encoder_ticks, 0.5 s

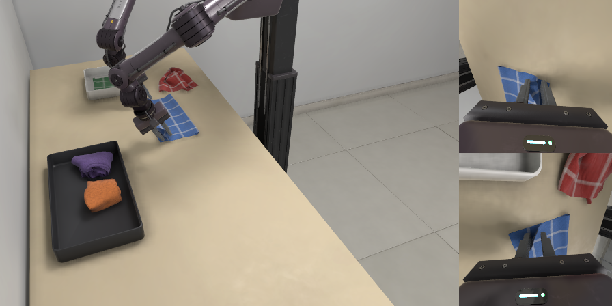R joints 76 11 -123 61 -66 27 52, 417 -107 27, -44 5 -89, -90 -1 44, 22. L joints 73 27 -115 66 -68 21 42, 412 182 29, -43 -14 -89, 90 1 -44, 22. Torso joints 846. Base. Camera 634 1334 803, -30 -74 -60, -93 37 0
2910,2174,647,2737,1302,2353,2635,22,2875,2353,743,2798,1271,2292,2524,22,846,0,0,2048

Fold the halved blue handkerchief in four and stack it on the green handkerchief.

2933,2168,650,2715,1300,2350,2623,26,2900,2409,766,2896,1290,2225,2561,32,846,0,0,2048
